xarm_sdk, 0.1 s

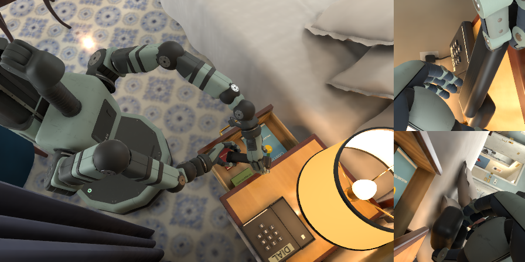R 593 -7 203, 87 5 -48, -3 100 5, 38, tips 14 13 105, 17 63 105, 4 64 106, -11 58 102. L 692 -11 225, 59 -7 -81, 2 100 -7, 64, tips 13 -1 104, 17 -77 106, 3 -78 106, -11 -78 102. Camera 613 -326 1247, -15 35 -92, 97 21 -8
right.set_servo_cartesian([593.4, -7.5, 202.7, 173.6, 60.9, 176.3])
right.set_gripper_position(400)
right.move_thumb(14.2, 13.0, 104.5)
right.move_index(17.1, 63.3, 105.1)
right.move_middle(3.8, 63.9, 105.6)
right.move_ring(-10.6, 58.2, 101.9)
left.set_servo_cartesian([692.5, -10.7, 225.4, -175.0, 36.0, -178.4])
left.set_gripper_position(677)
left.move_thumb(12.6, -0.7, 104.1)
left.move_index(17.1, -77.5, 105.6)
left.move_middle(2.9, -77.6, 105.5)
left.move_ring(-10.9, -77.6, 102.4)

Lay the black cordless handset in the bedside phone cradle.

right.set_servo_cartesian([593.3, -7.5, 202.9, 173.6, 61.1, 176.3])
right.set_gripper_position(245)
right.move_thumb(14.5, 47.0, 93.5)
right.move_index(16.8, 42.4, 99.2)
right.move_middle(3.4, 52.5, 101.3)
right.move_ring(-10.2, 55.3, 101.4)
left.set_servo_cartesian([692.0, -7.5, 244.5, -175.0, 36.0, -178.4])
left.move_thumb(12.1, -1.6, 104.0)
left.move_index(17.1, -77.7, 105.5)
left.move_middle(2.9, -78.2, 105.5)
left.move_ring(-10.9, -77.8, 102.4)
